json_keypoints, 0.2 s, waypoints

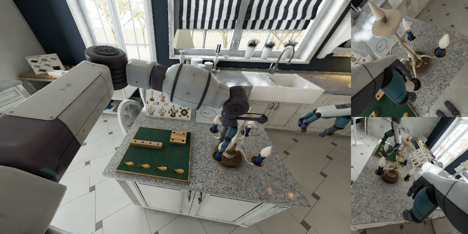R 665 -556 280, 0 0 -100, 38 93 0, 46, tips 21 25 153, 30 91 154, 6 92 154. L 520 -134 228, -42 11 -90, -87 24 43, 42, tips 21 -27 153, 30 -90 154, 6 -90 155. Base. Head 13 40. Camera 128 18 697, 75 17 -64, 22 -98 0
{"right": {"points": [665.5, -555.8, 399.6, 652.9, -587.1, 279.7, 677.9, -525.6, 279.4], "thumb": [21.2, 24.8, 153.3], "index": [29.5, 91.5, 154.5], "middle": [5.7, 91.7, 154.3]}, "left": {"points": [570.0, -146.5, 336.0, 492.8, -126.4, 241.1, 547.3, -141.1, 214.2], "thumb": [21.4, -26.7, 153.5], "index": [30.2, -89.7, 154.4], "middle": [5.7, -89.6, 154.6]}, "base": [0.0, 0.0, 0.000], "head": [0.219, 0.690]}

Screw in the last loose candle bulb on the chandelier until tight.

{"right": {"points": [666.1, -555.1, 398.4, 653.2, -586.4, 278.6, 678.1, -524.9, 278.2], "thumb": [21.1, 24.9, 153.3], "index": [29.5, 90.8, 154.7]}, "left": {"points": [571.6, -121.8, 333.9, 493.6, -139.5, 239.2, 548.5, -126.7, 212.2], "index": [30.2, -89.5, 154.4], "middle": [5.7, -90.0, 154.9]}, "base": [0.1, 0.1, 0.000], "head": [0.217, 0.690]}
